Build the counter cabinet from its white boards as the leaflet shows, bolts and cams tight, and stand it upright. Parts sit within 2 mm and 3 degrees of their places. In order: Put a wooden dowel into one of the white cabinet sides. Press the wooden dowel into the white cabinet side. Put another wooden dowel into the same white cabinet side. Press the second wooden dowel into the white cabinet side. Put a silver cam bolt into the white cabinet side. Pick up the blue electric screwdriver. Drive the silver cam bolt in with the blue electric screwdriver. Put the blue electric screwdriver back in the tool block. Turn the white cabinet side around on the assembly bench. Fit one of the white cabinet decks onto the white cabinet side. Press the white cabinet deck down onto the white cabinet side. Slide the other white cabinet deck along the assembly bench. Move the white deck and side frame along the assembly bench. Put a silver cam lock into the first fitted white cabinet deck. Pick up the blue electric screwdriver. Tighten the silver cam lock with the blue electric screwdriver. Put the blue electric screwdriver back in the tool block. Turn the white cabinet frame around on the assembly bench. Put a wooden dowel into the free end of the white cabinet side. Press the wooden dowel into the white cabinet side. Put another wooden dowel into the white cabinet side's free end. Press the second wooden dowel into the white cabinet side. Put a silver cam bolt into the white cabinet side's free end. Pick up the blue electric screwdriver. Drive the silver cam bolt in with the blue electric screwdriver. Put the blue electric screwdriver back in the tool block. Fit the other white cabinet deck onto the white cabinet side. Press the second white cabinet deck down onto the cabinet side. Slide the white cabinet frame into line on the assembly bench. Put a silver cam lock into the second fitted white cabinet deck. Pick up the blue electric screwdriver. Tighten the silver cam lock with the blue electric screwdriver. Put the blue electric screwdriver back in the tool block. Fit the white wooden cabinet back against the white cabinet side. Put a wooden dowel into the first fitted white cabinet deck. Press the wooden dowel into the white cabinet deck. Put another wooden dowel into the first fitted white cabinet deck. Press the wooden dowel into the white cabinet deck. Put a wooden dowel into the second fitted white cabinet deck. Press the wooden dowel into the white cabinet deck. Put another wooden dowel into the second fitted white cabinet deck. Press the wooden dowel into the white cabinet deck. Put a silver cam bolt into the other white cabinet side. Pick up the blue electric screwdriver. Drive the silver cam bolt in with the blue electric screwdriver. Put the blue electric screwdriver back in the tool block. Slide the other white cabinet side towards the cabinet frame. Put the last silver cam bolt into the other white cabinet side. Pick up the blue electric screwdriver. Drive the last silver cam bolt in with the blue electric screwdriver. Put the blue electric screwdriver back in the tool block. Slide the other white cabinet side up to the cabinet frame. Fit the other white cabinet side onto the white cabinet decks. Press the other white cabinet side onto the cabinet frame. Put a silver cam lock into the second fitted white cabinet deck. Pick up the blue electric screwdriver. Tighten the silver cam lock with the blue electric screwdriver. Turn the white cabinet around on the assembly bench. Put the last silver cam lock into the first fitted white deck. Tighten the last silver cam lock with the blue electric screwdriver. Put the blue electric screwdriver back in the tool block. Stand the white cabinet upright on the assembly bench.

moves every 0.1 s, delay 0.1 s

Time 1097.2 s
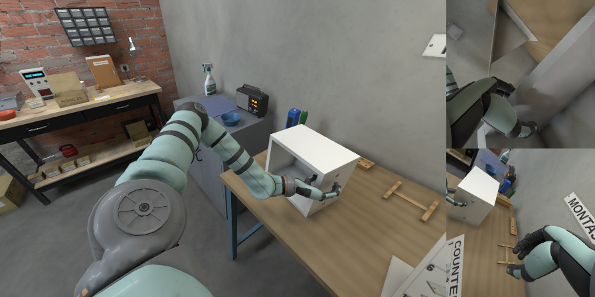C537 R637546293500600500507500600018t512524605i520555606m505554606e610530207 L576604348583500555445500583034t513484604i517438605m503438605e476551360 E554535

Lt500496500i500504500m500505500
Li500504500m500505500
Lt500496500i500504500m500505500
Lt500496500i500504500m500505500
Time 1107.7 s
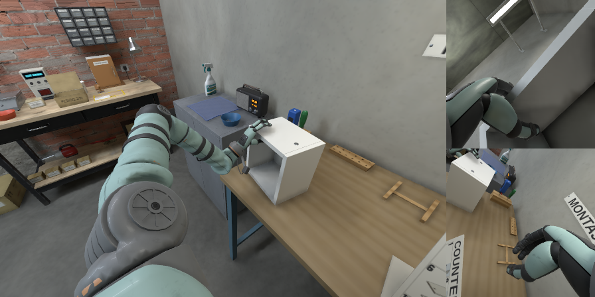C537 R637546293500600500507500600018t512524605i520555606m505554606e611530207 L537586395588510546492600494046t513490605i518432605m503432605e452550358 E554535

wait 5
L499497498
L496496496
L492496494
L485496491
L480495488
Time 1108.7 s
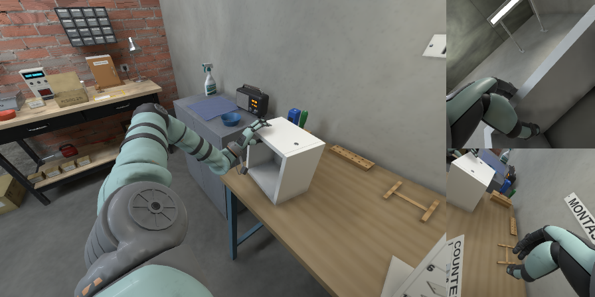C537 R637546293500600500507500600018t512524605i520555606m505554606e611530207 L534585393588510546492600494046t513490605i518432605m503432605e448549357 E554535

L478495487
L477496487
L475496485
L472495484
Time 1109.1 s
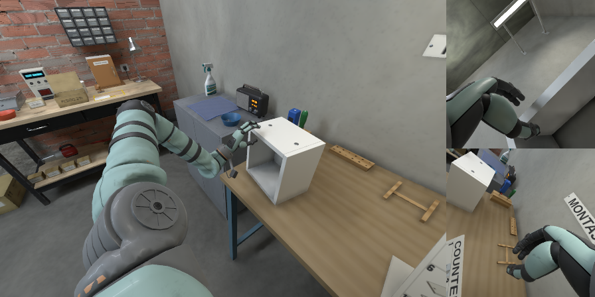C537 R637546293500600500507500600018t512524605i520555606m505554606e611530207 L524583388588510547492600494046t513490605i518432605m503432605e441545354 E554535

L469495482
L468495481
L472495484
L479496488
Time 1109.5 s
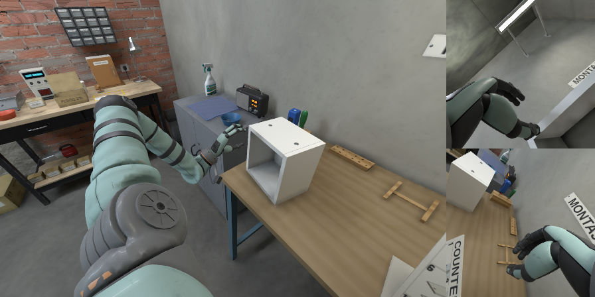C537 R637546293500600500507500600018t512524605i520555606m505554606e611530208 L510582381588510547492599494046t513490605i518432605m503432605e433540349 E554535

L489497493
hold
L500499499
hold
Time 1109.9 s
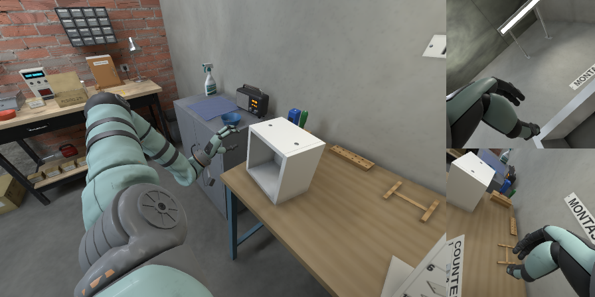C537 R637546293500600500507500600018t512524605i520555606m505554606e611530208 L508582380588510546492600494046t513490605i518432605m503432605e432539348 E554535

hold
hold
hold
hold
hold
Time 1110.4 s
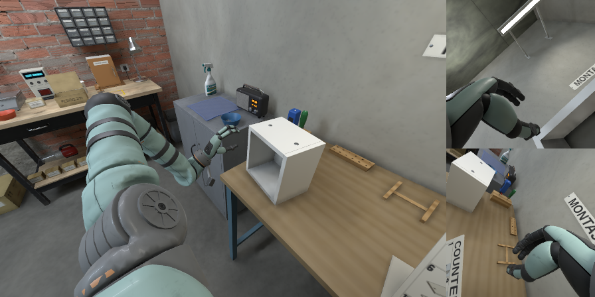C537 R637546293500600500507500600018t512524605i520555606m505554606e611530208 L508582380588510546492600494046t513490605i518432605m503432605e432539348 E554535

hold
hold
hold
hold
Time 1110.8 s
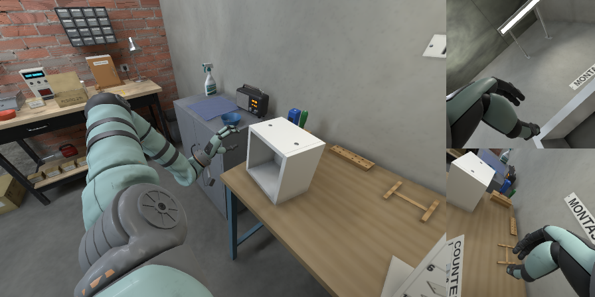C537 R637546293500600500507500600018t512524605i520555606m505554606e611530208 L508582380588510546492600494046t513490605i518432605m503432605e432539348 E554535

hold
hold
hold
hold
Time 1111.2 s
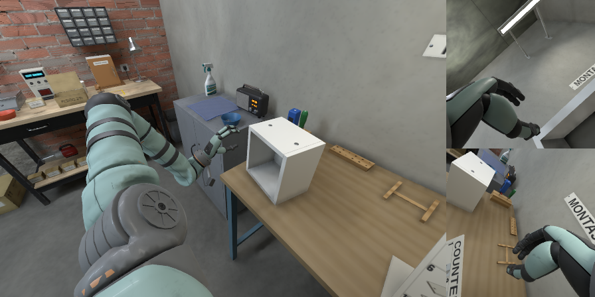C537 R637546293500600500507500600018t512524605i520555606m505554606e611530208 L508582380588510546492600494046t513490605i518432605m503432605e432539348 E554535

done
